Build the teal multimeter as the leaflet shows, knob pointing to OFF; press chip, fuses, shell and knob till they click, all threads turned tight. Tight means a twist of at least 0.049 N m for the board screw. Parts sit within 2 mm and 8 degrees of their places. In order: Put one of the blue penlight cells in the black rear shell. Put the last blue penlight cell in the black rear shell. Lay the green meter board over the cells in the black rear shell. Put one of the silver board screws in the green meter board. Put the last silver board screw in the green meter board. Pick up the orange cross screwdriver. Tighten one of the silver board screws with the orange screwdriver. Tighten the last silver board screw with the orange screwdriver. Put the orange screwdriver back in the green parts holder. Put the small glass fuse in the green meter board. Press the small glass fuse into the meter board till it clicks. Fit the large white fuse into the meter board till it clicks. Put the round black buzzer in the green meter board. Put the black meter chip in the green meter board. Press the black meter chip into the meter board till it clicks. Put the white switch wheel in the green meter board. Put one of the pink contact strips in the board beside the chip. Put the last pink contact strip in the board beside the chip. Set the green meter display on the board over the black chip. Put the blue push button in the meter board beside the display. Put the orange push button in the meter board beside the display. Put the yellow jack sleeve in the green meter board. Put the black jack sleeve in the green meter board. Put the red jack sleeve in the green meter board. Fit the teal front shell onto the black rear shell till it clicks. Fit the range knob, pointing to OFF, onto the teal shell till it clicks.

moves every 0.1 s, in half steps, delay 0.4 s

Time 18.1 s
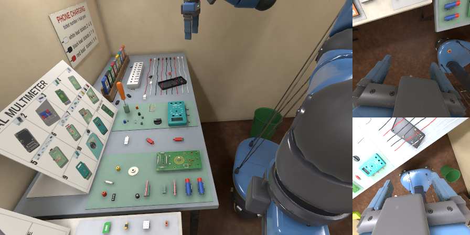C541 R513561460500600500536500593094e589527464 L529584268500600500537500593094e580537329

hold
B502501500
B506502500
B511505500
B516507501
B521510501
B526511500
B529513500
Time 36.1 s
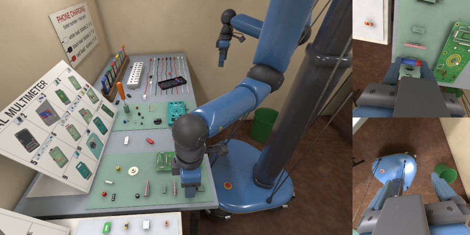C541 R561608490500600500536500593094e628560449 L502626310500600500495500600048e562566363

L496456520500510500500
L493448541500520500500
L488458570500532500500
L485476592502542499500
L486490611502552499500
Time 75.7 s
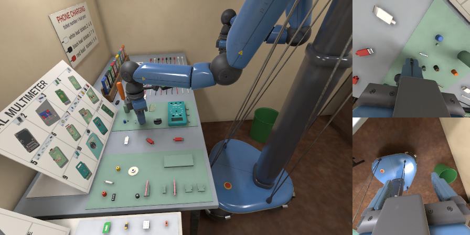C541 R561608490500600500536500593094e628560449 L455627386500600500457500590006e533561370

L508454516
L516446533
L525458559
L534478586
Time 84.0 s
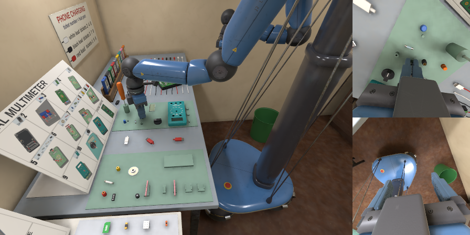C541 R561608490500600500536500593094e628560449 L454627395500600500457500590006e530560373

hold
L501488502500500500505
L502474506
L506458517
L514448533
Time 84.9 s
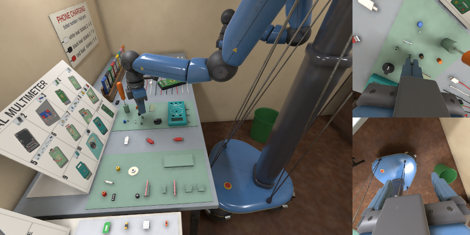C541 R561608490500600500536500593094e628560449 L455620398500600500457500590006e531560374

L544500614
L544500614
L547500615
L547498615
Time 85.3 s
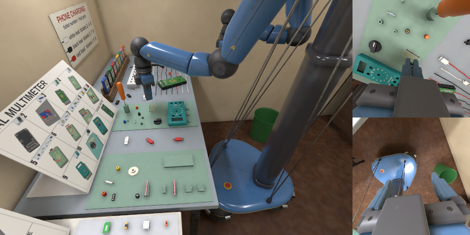C541 R561608490500600500536500593094e628560449 L462615416500600500457500590006e533560379

L546498613
L544500614
L543500612
L542502608
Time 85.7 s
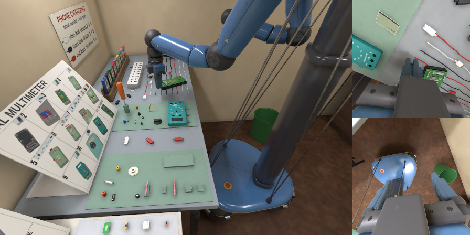C541 R561608490500600500536500593094e628560449 L473615445500600500457500590006e533557392

L537516593
L528530573
L518532547
L509526525
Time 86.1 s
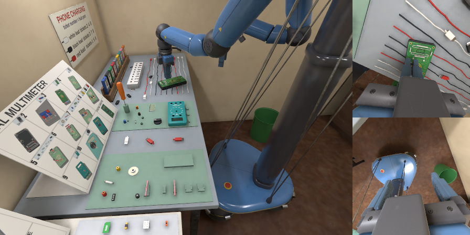C541 R561608490500600500536500593094e628560449 L483615470500600500457500590006e531549407

L503514509
hold
hold
L499500498
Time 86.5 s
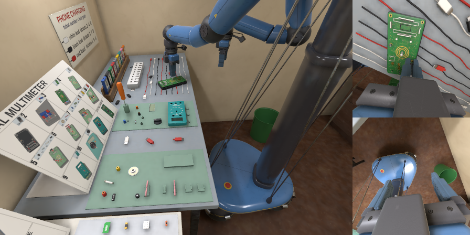C541 R561608490500600500536500593094e628560449 L488622482500600500457500590006e529542417

hold
hold
L500500500
L500504500
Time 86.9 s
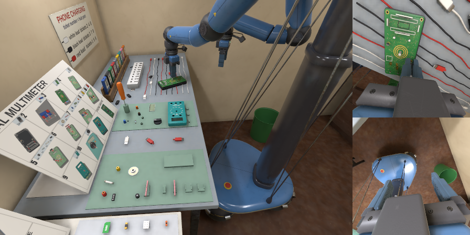C541 R561608490500600500536500593094e628560449 L488622482500600500457500590006e529542417

L500506500
L500506500
L500508500
L500506500
L500504500
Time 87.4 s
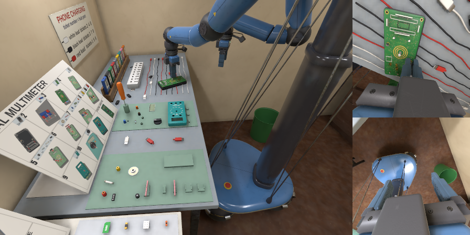C541 R561608490500600500536500593094e628560449 L488623482500600500457500590006e529541417

hold
hold
L501500497500500500510
L501500497500500500504
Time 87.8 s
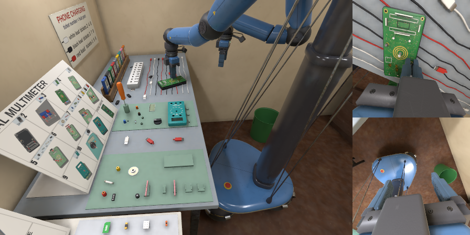C541 R561608490500600500536500593094e628560449 L488624482500600500457500590006e529541418

L500500500
hold
hold
hold
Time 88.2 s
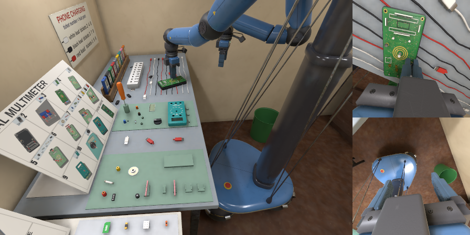C541 R561608490500600500536500593094e628560449 L488624482500600500457500590007e529541418

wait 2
L499488496
L494472489500502500533
L483450474500506500500
R497498499 L468426456500510500500
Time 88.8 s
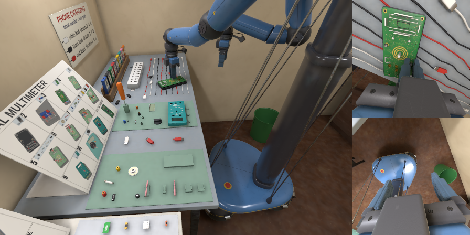C541 R561608490500600500536500593094e628560449 L488625482500600500457500590010e529541418

R490498497499504504500 L452404434500514500500
R479500495499512509460 L439390417500518500500
R457500487498524518460 L431394405498522501500
R434500481494536525460 L426410399497524499500
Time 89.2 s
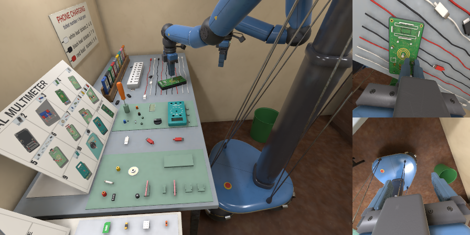C541 R561608490500600500536500593094e628560449 L485616478500600500460500592010e530544414

R409498475487550536500 L424434397497524499500
R390496471480558545460 L423458400498524501500
R383496467474562547460 L425480399498524501500
R380498466468562549460 L424492397497522499500
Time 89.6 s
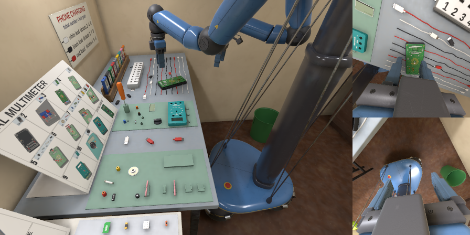C541 R554608488490599499548506588094e629561449 L471593459499600501474499596043e527549403

R383508467463556547460 L424498397497522499500
R392524470460550544462 L426500399500522500500
R411544476464540538500 L432500407500522500500
R434556481472530529500 L440498419499520503500
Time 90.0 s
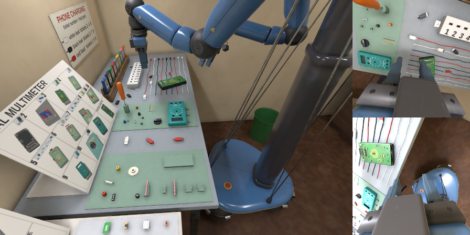C541 R526607480453588495575542551039e628561455 L453586434500600500493500600043e518549393

R462548488481518519500 L455498437499514503500
R482532496491508510500 L470500457500508500500
R493514498 L484502478500504500500
R499504498499500503500 L493504492498502501500
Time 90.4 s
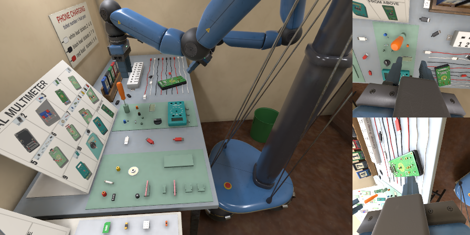C541 R508615475431572493571569516000e625563458 L439586416501600501508499600043e511547387

hold
hold
hold
hold
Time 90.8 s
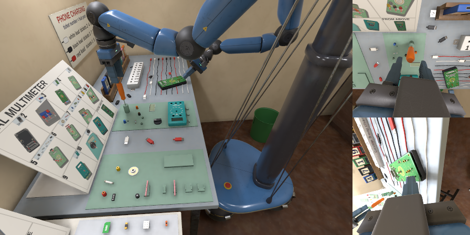C541 R504621474426567492567574507000e623563460 L433586407500600500514500599043e507545383

L502506499
L502512499
L501524502
L501534502
L501546502
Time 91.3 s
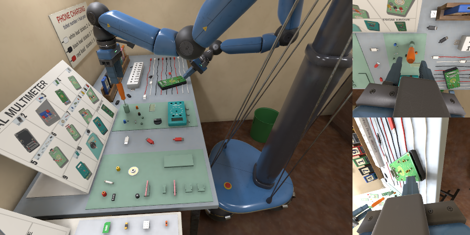C541 R504621474426567492567574507000e623563460 L433587407500600500514500599043e507545383

L500552500
L500548500
L500540500
L500528500
